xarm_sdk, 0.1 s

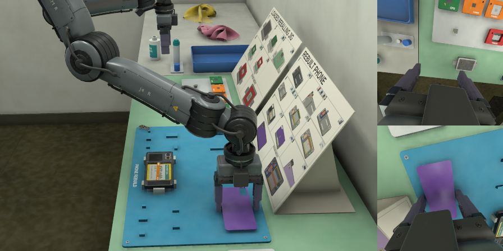R 497 -444 18, 0 0 -100, -100 -1 0, 78. L 330 335 146, 2 -2 -100, -4 -100 2, 94. Base. Camera 358 -1350 706, 3 88 -47, 100 -3 -1
right.set_servo_cartesian([497.0, -443.5, 18.3, -179.7, 0.0, -89.7])
right.set_gripper_position(702)
left.set_servo_cartesian([329.7, 335.2, 145.9, 178.9, -1.4, -2.3])
left.set_gripper_position(850)
base.move(0.0, 0.0, 0.0)

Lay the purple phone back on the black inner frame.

right.set_servo_cartesian([496.8, -443.4, 17.0, -179.7, 0.0, -89.7])
left.set_servo_cartesian([329.6, 335.2, 145.9, 178.9, -1.4, -2.3])
base.move(-0.1, 0.1, 0.0)
